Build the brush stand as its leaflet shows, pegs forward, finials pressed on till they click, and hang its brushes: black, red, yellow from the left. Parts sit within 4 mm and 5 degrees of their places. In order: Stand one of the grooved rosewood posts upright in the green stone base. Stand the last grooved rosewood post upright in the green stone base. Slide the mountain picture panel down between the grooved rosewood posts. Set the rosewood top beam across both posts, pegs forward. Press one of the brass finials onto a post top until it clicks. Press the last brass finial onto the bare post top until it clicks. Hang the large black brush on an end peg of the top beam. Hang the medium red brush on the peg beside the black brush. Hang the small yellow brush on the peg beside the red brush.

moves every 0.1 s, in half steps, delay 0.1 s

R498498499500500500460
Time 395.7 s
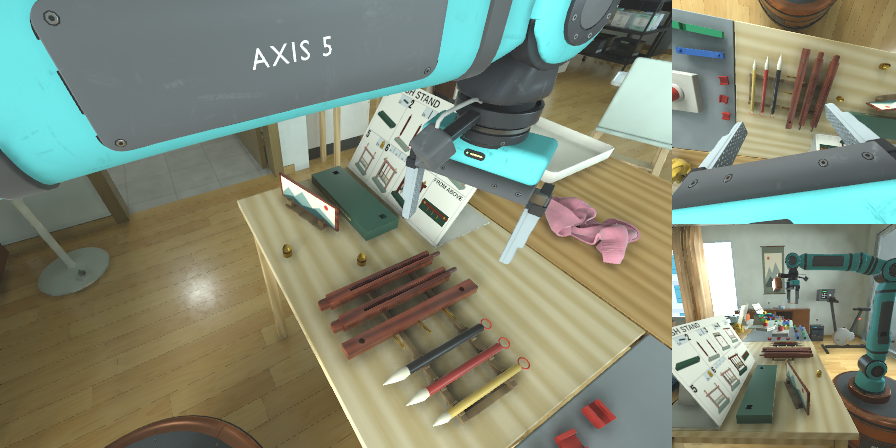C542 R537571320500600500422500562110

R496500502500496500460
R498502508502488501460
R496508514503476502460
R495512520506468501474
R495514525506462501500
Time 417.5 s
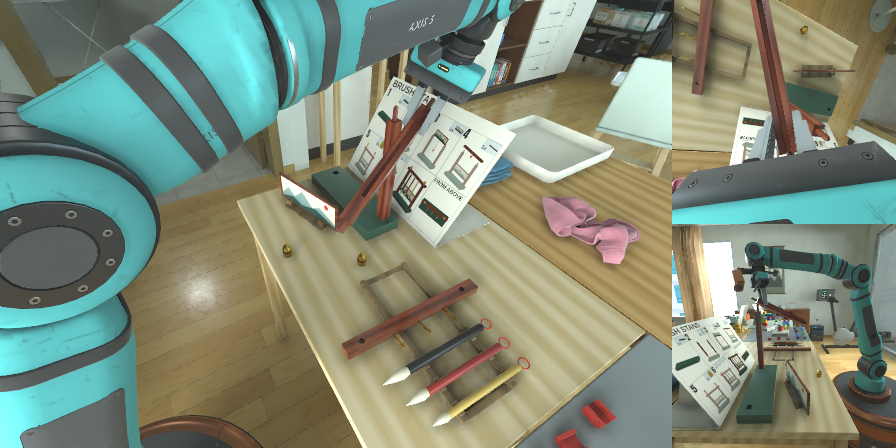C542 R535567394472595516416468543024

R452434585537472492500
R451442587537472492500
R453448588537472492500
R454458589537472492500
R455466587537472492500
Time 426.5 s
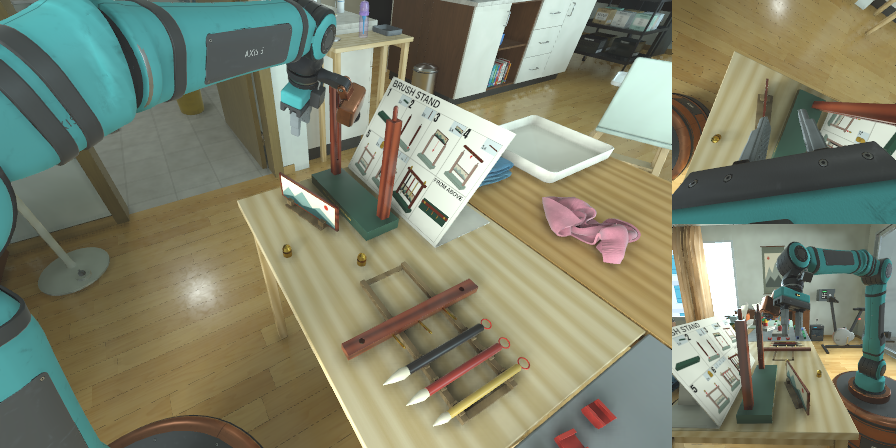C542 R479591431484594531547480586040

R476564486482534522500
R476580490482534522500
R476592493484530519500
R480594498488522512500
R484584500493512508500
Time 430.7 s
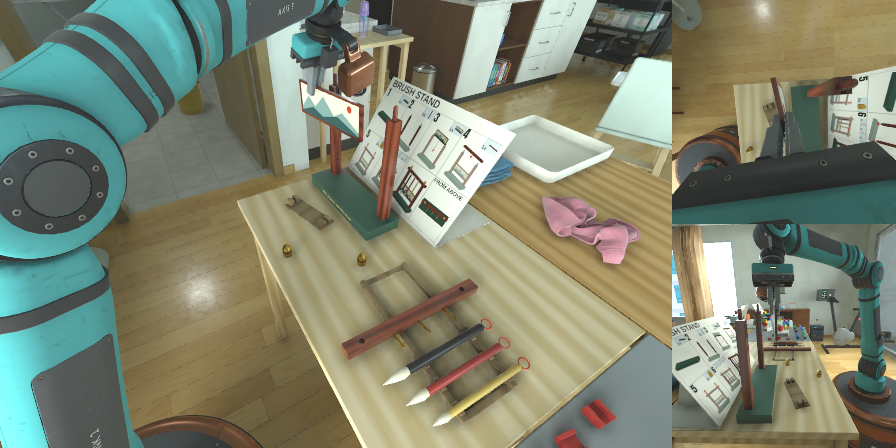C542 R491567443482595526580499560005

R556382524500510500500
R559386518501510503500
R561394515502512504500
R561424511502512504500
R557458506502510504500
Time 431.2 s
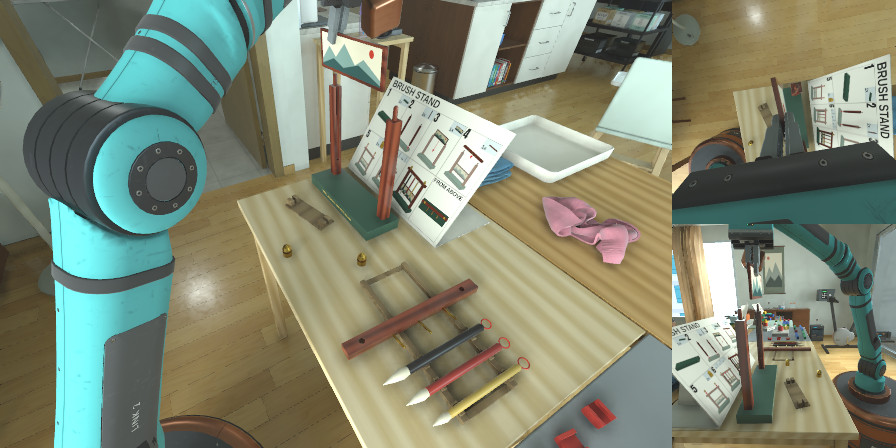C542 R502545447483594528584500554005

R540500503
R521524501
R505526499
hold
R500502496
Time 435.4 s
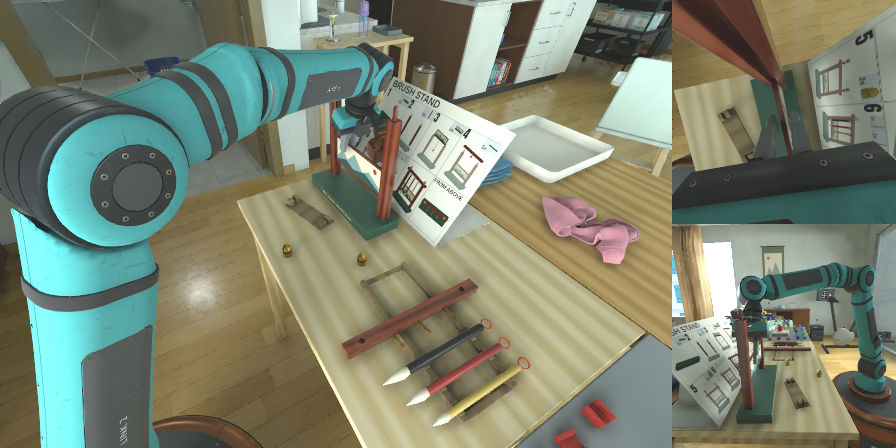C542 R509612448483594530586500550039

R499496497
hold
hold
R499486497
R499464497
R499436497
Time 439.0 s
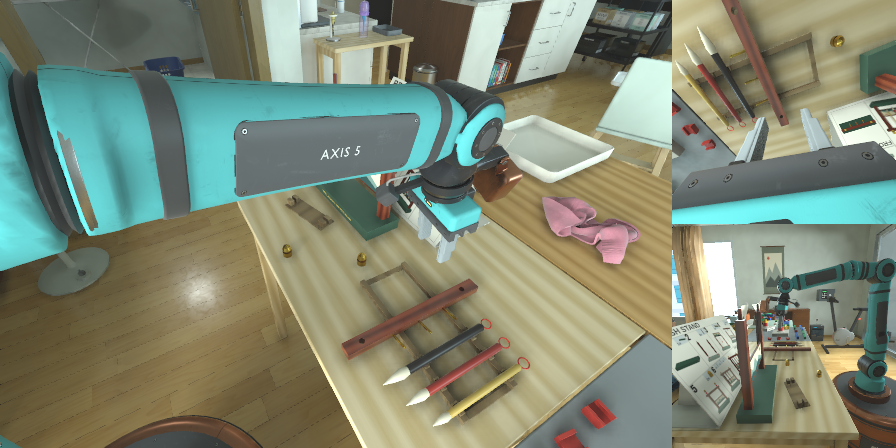C542 R544609344511599508459497591046

R507602476498490496500
R504586486498494499500
R501568494
R501544498
R500522500
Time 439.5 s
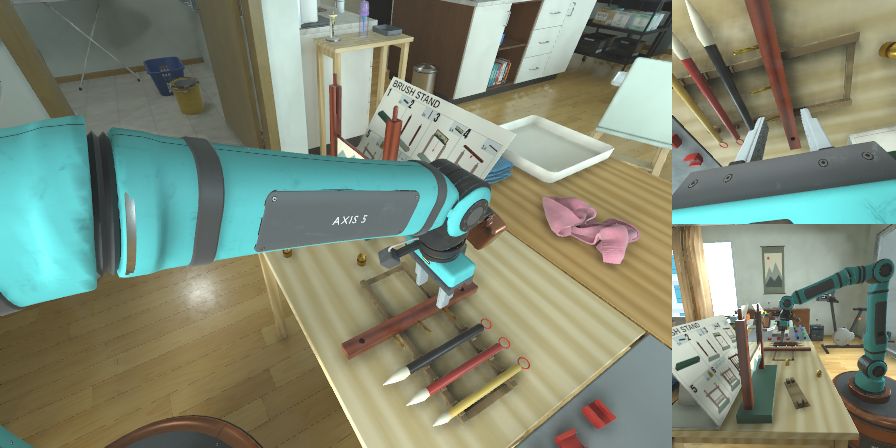C542 R546630340512599507453500588046

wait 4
R497498501
hold
hold
R497498501
hold
hold
hold
R498514499
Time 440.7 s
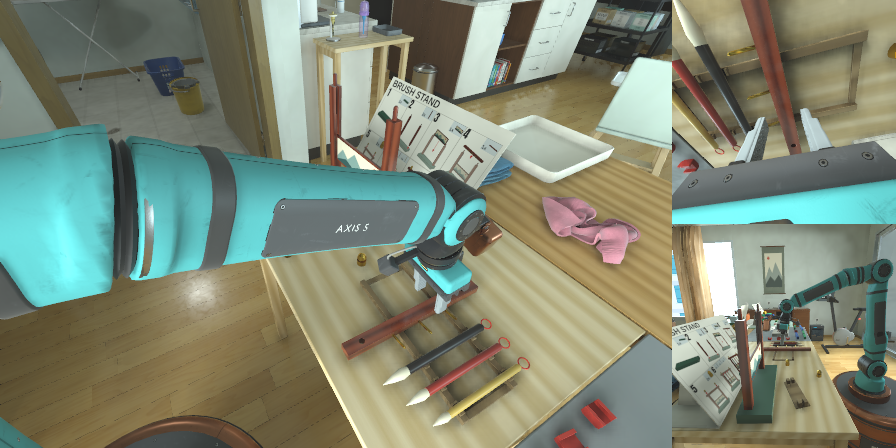C542 R546632340512599506453500588046

R500534500
R500548500
R500550500
R500540500
R500528500
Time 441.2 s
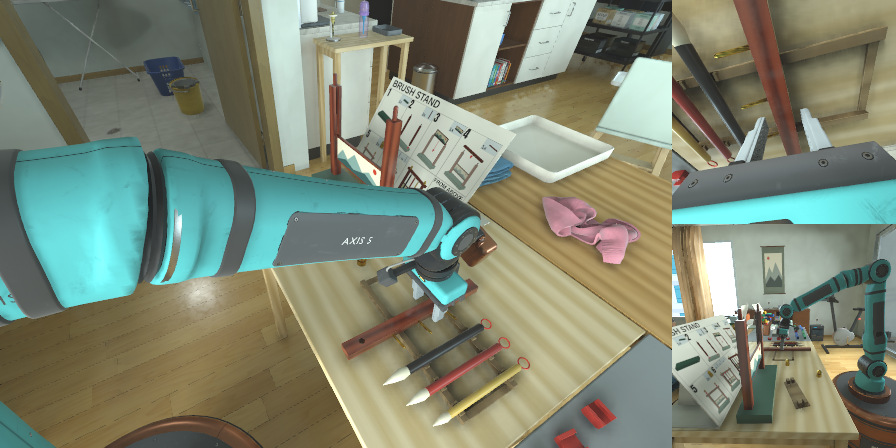C542 R546640341512599506453500588046

hold
hold
hold
hold
R497498501500500500460
R497498501501500498460
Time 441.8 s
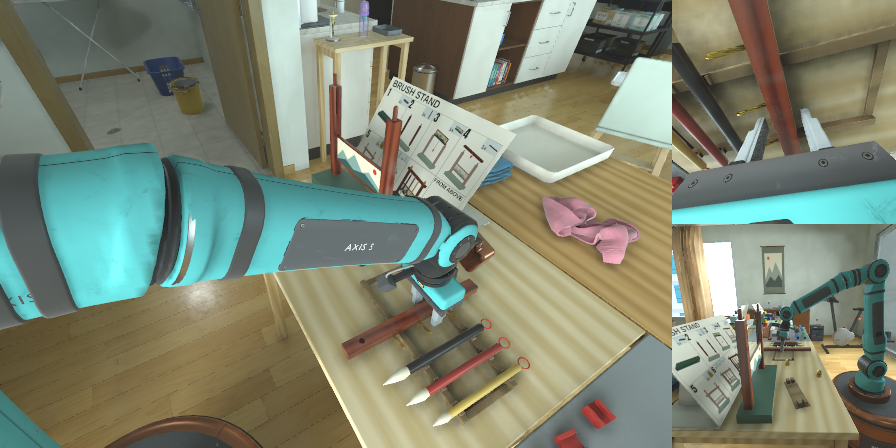C542 R546643341512599507453500588043

R498498499501500498468
R498498499
R498486499
R498464499
R496436502500502500500
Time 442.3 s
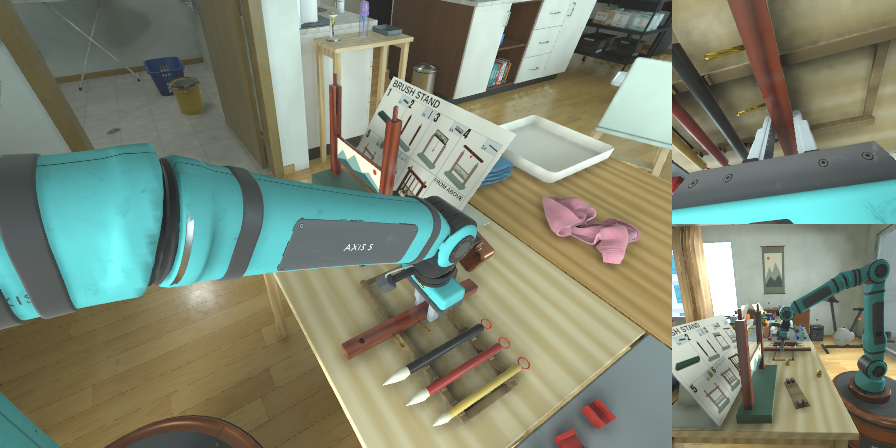C542 R546643341512599507453500588025

R496412507500504500500
R493394519500510500500
R491382532500516500500
R489378547502522501500
R485378556502528501500
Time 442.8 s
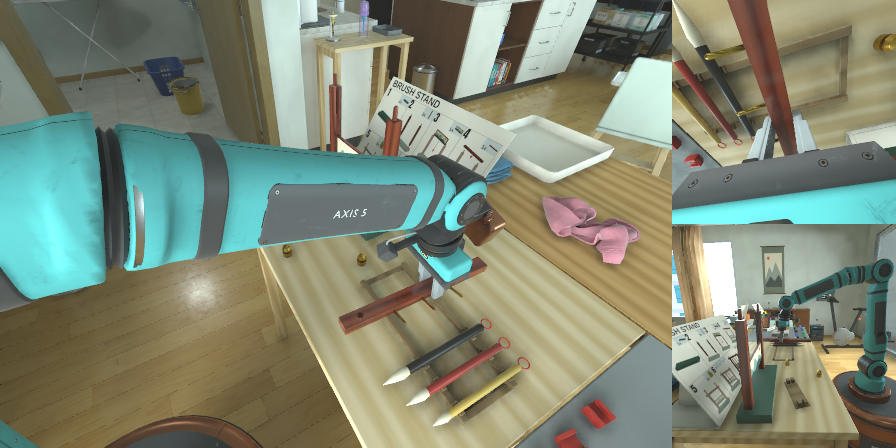C542 R546625344513599506458500591025

R484382567503532502500
R480386574503536499500
R478392580504538500500
R476396584504540500500
R476400588503542502500
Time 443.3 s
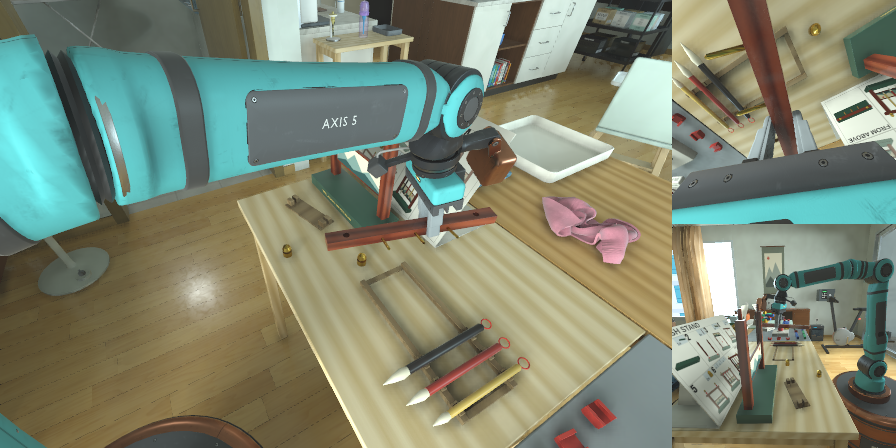C542 R542597360514599505485497599025

R475402590503544502500
R474406591502544501500
R471408592502544501500
R471410592502546501500
R470414594503546502500
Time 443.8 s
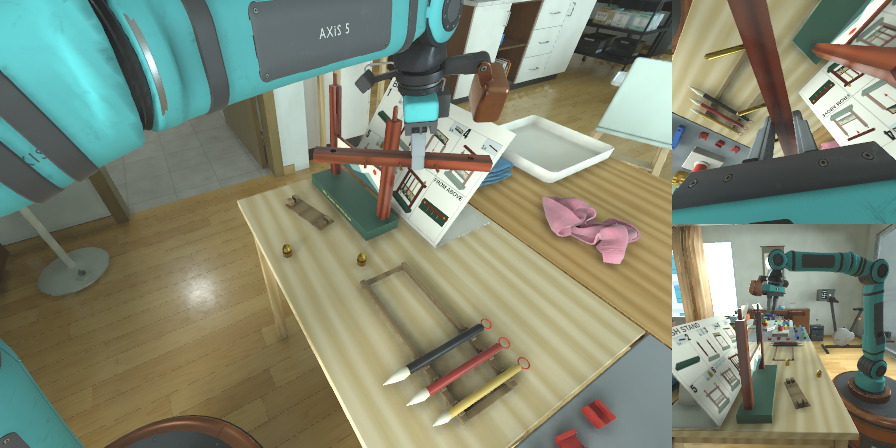C542 R537576381514599502519496598025

R468418593503546502500
R467422592502546501500
R468426590501546503500
R466432589501546503500
R467440587501544503500
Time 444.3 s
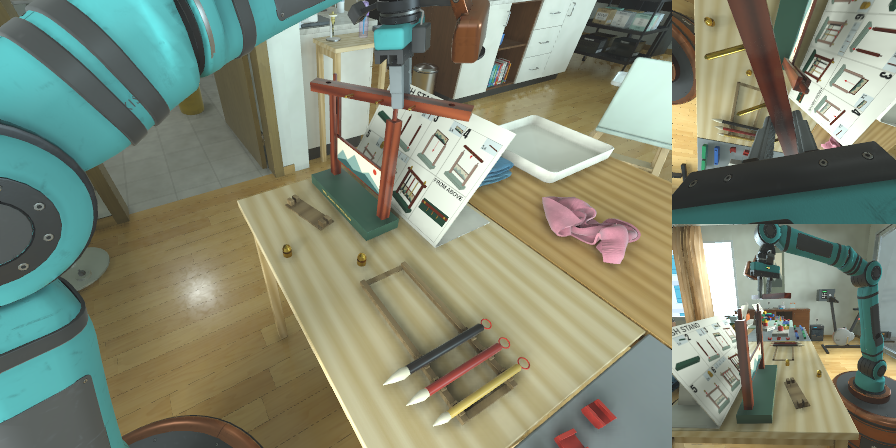C542 R531559402513599498552495585025

R465446586499546502500
R465460584499546502500
R464476581498544503500
R467500571495540504500
R474528559495532504500
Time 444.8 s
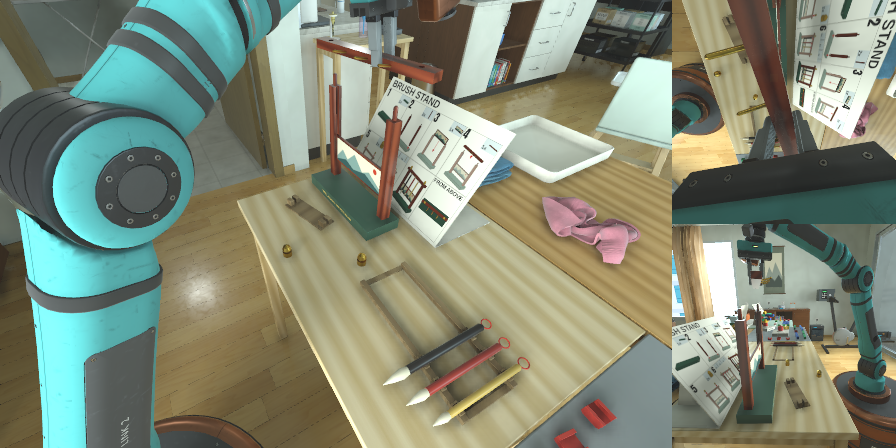C542 R524550419511599493577496564025

R484548539495522504500
R491554520496512502500
R494542506
hold
R499506497
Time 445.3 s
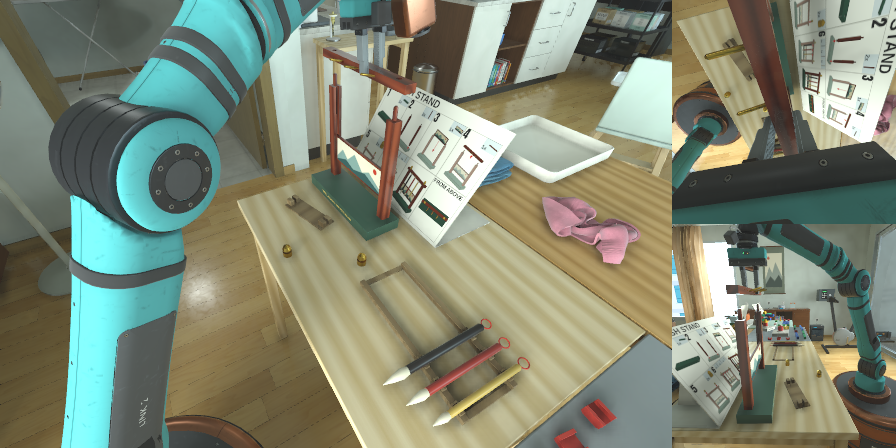C542 R520559428507599488586500551025

hold
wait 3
R502496497
hold
hold
R500496496
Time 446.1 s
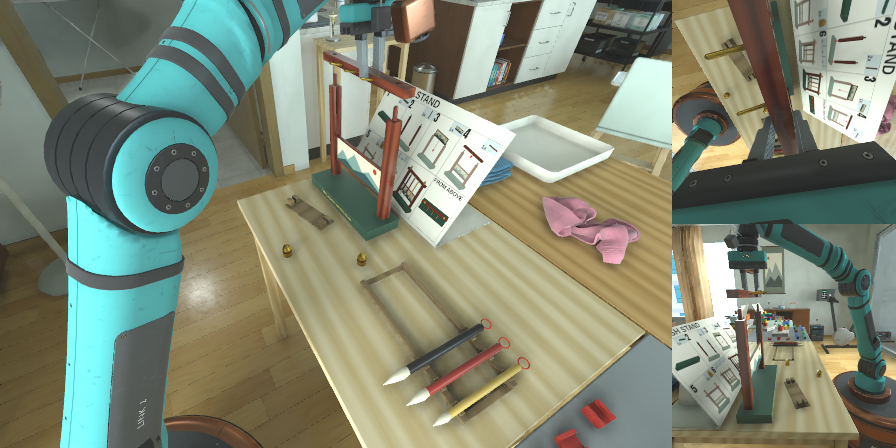C542 R521560428507599488586500551025

hold
hold
R499510497
R499522497
R499528497
R499526497
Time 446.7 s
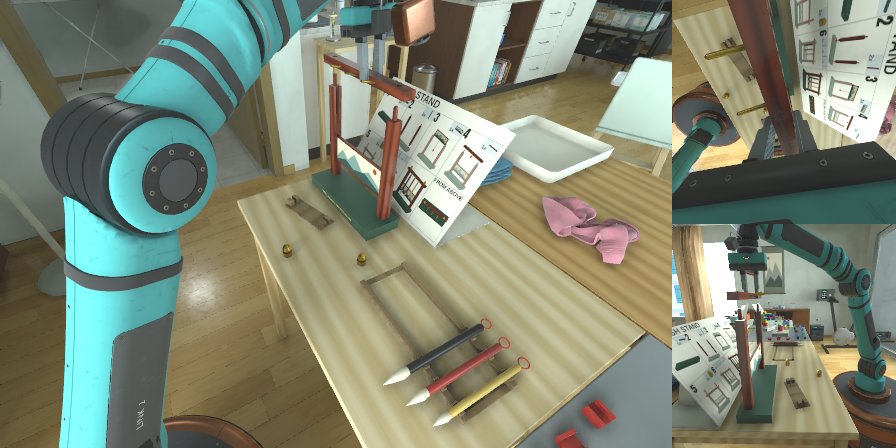C542 R521562428507599488586500551025

R499522497
R499520497
R499518497
R499520497
R499522497
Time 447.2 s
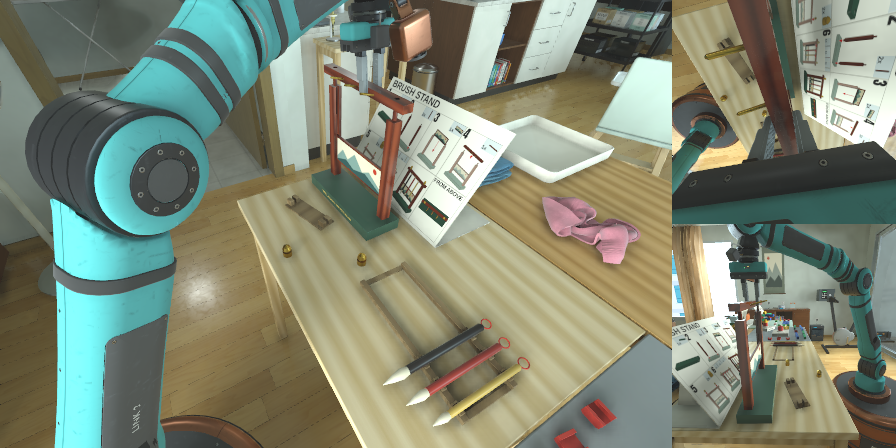C542 R521569428507599488586500551025

R499524497
R499522497
R499518497
hold
hold
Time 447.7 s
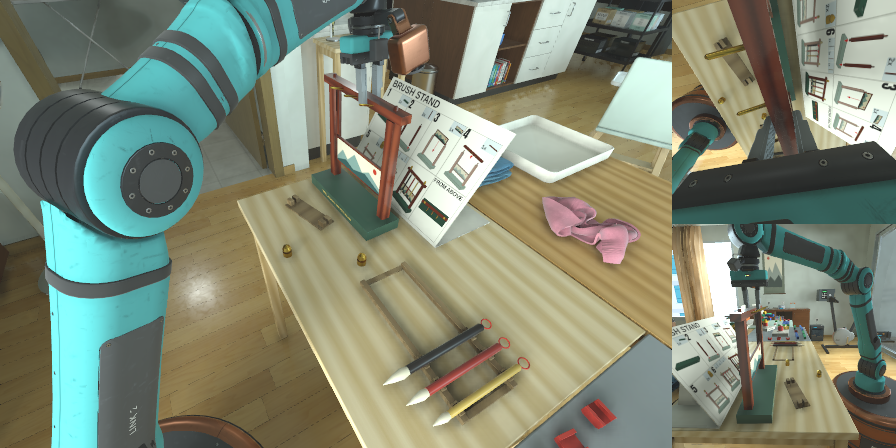C542 R520574428507599488586500551025

hold
R501500498500500500517
hold
hold
hold
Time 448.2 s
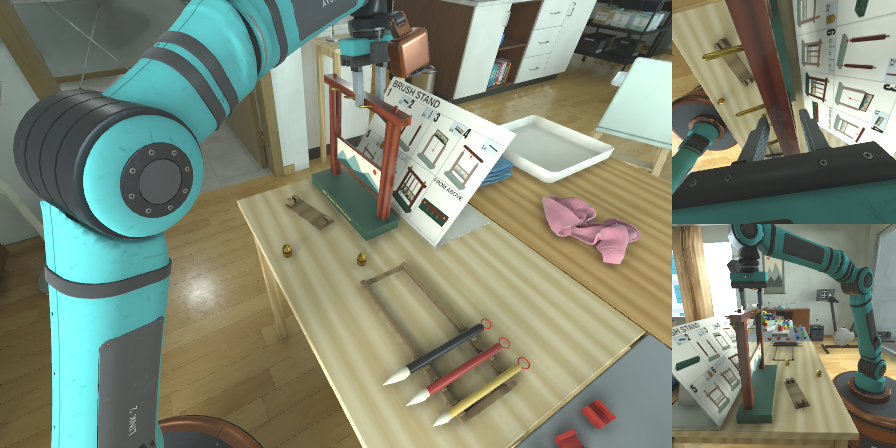C542 R521574428507599488586500551042

R498492496
R498474499
R497450501
R496422500500498500500
R491406495501492498500
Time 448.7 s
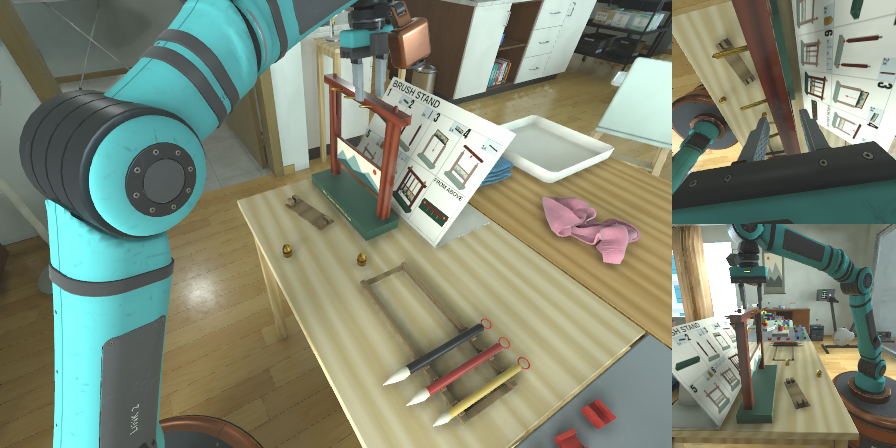C542 R520569428507599488586500551042

R483410485502478497500
R474426473503466495500
R469454466504458493500
R469480463503456490500
R469500463503454490500
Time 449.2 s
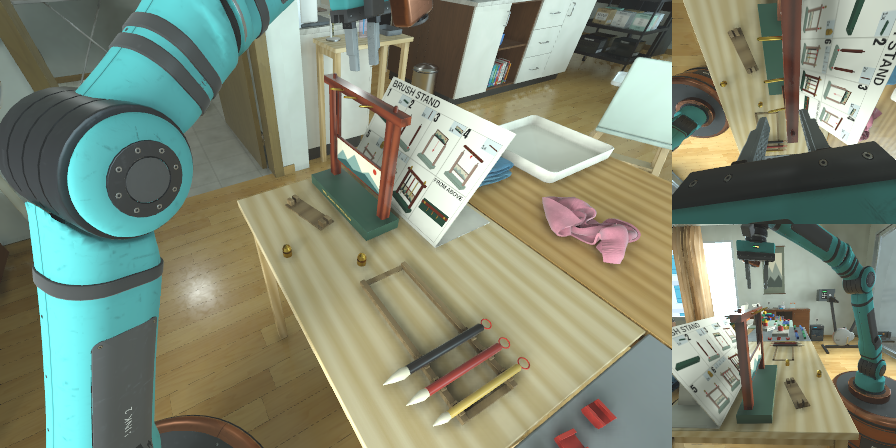C542 R515554423514599493571495570042

R469510463503454490500
R468518460502454492500
R468524460502454492500
R466530459502454492500
R464532458505454491500
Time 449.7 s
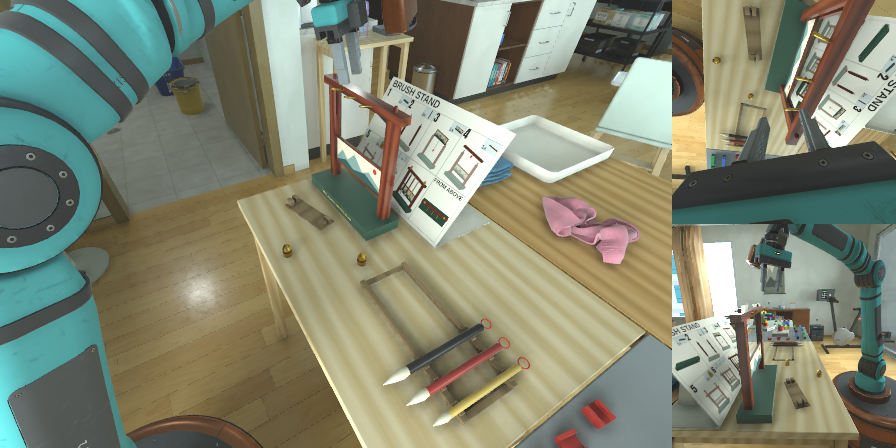C542 R509557416521598500545491589042

R464534458503454490500
R463536457503454490500
R464540458502454492500
R463540457502454492500
R464542455502454492500
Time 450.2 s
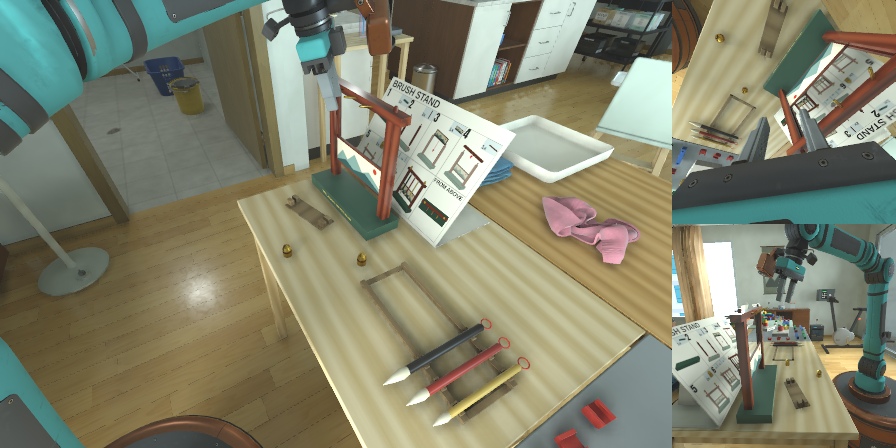C542 R500567407526596511506487599042

R463544457502454489500
R463546457502454489500
R461548456501454491500
R461548456501454491500
R461550456501454491500
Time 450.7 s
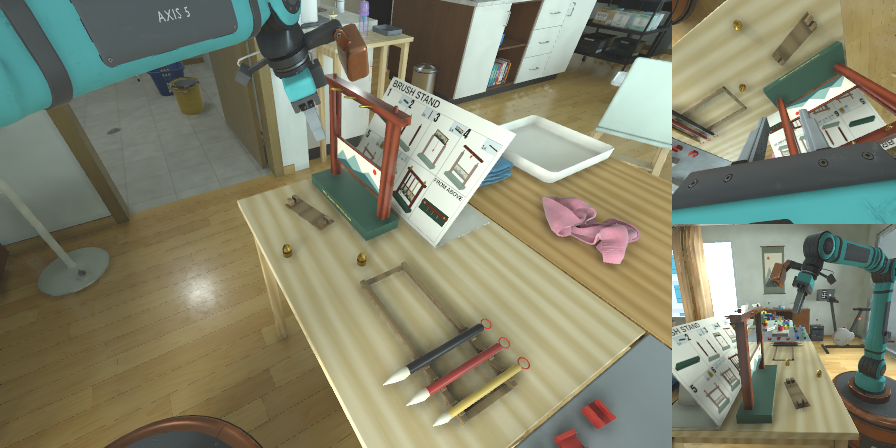C542 R491578397527594521470487595042

R460552458502454489500
R460554458502454489500
R457558458502454489500
R459560459501454491500
R459566459501454491500
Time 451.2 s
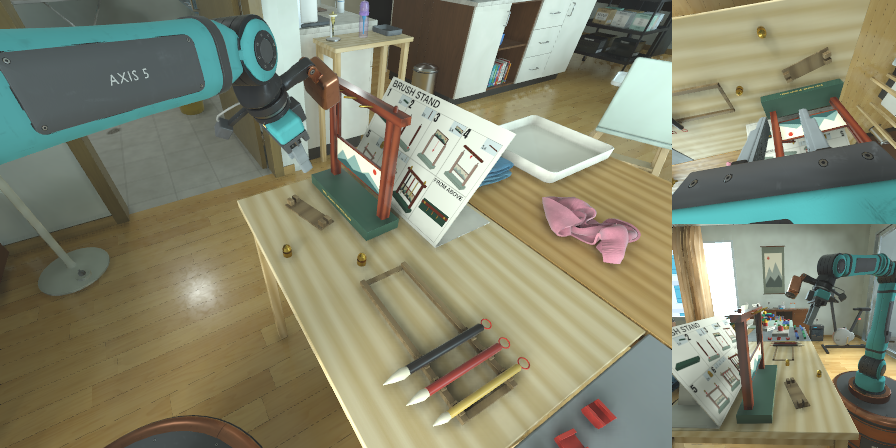C542 R483590390526592530441490580042

R461570460502454489500
R460580462500454488500
R460590465500456488500
R465604472501460491500
R472614481501464491500
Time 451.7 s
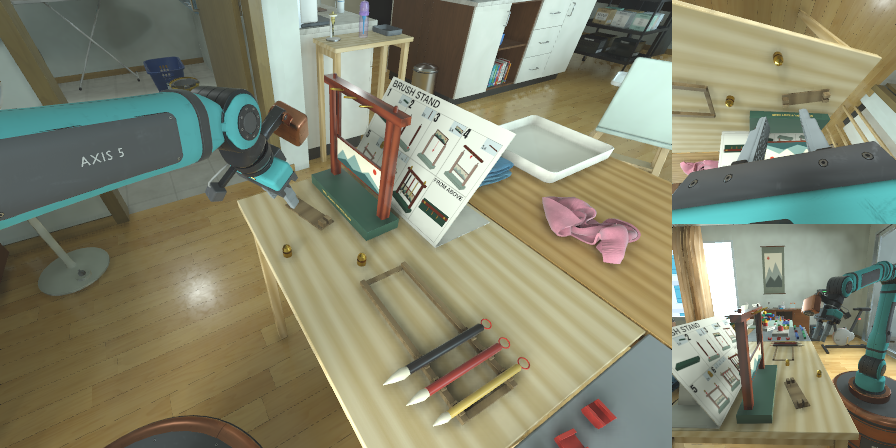C542 R475607382522590538416497555042

R483610490501474494500
R491600499500484496500
R498580503
R501562505
R500536504
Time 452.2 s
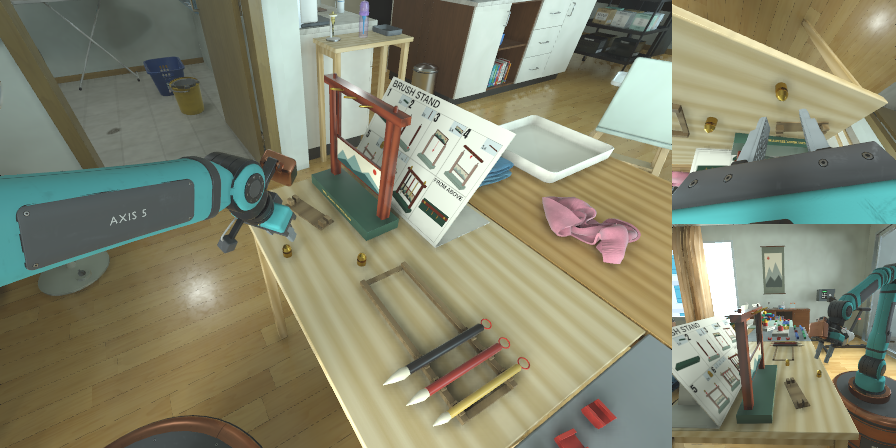C542 R472630381519589542409500541042

R500516500
hold
hold
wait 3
R499498502
hold
